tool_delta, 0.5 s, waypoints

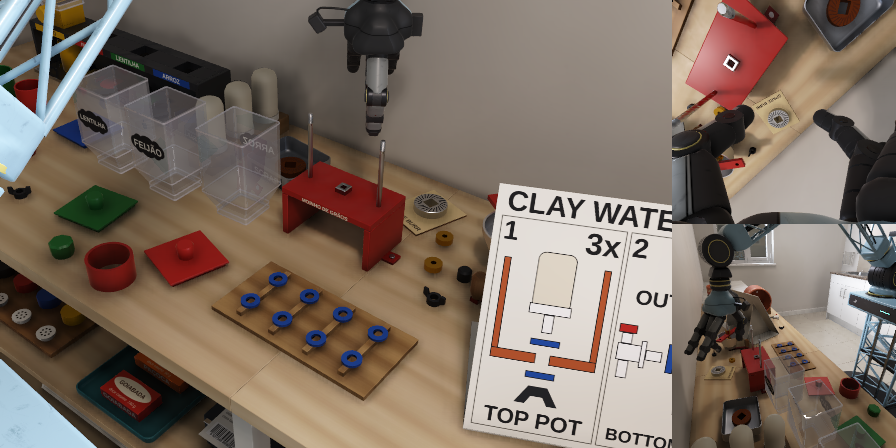R 71 533 1039, 0 100 0, 1 0 100, 70, tips 0 -48 175, 30 124 157, 0 46 178, -30 123 158. Camera 728, 1 59 80, 100 -2 0

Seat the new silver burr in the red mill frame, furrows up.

R416490533501500416501t500500500i500500500m500501500r500502498
